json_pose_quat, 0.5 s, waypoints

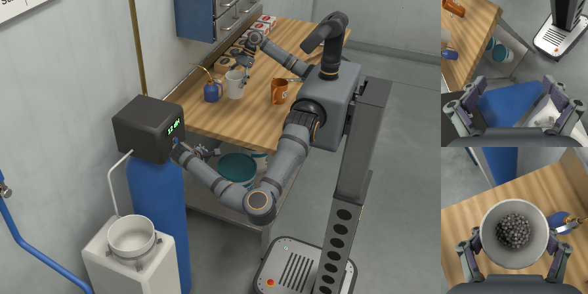R 550 -328 1046, 24 51 -83, 90 -43 0, 91. L 390 255 1042, -8 -66 -75, -57 65 -51, 106. Camera -183 1319 2135, 34 -69 -64, -90 -43 -1
{"right": {"position": [0.550, -0.328, 1.046], "rotation": [0.158, -0.808, -0.510, -0.249], "gripper": 0.091}, "left": {"position": [0.390, 0.255, 1.042], "rotation": [0.141, 0.267, -0.896, 0.325], "gripper": 0.106}}

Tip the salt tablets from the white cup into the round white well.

{"right": {"position": [0.547, -0.172, 1.030], "rotation": [0.165, -0.800, -0.520, -0.250], "gripper": 0.077}, "left": {"position": [0.410, 0.171, 0.956], "rotation": [0.260, 0.416, -0.754, 0.436]}}
